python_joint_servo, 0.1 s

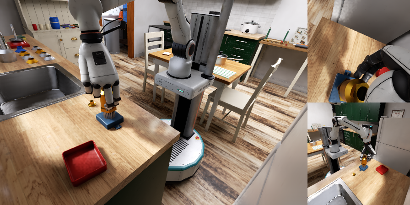R joints -3 32 73 -10 85 -98, 669 65 134, -13 -36 -92, 27 88 -38, 70, tips 22 21 177, 34 112 178, 9 112 178, -14 58 85, -31 57 77. Torso joints 534. Base. Camera 946 528 449, -65 -53 -55, -67 74 7
arm.servo_j([-0.052, 0.554, 1.277, -0.173, 1.480, -1.713])
arm.gripper.move(0.070)
arm.move_thumb(0.022, 0.021, 0.177)
arm.move_index(0.034, 0.112, 0.178)
arm.move_middle(0.009, 0.112, 0.178)
arm.move_ring(-0.014, 0.058, 0.085)
arm.move_little(-0.031, 0.057, 0.077)
torso.move(0.534)
base.move(0.000, 0.000, 0.000)

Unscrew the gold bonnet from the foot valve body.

arm.servo_j([-0.046, 0.499, 1.358, -0.150, 1.320, -1.285])
arm.gripper.move(0.068)
arm.move_thumb(0.021, 0.022, 0.177)
arm.move_index(0.034, 0.111, 0.178)
arm.move_middle(0.009, 0.111, 0.178)
arm.move_ring(-0.014, 0.057, 0.091)
arm.move_little(-0.030, 0.057, 0.081)
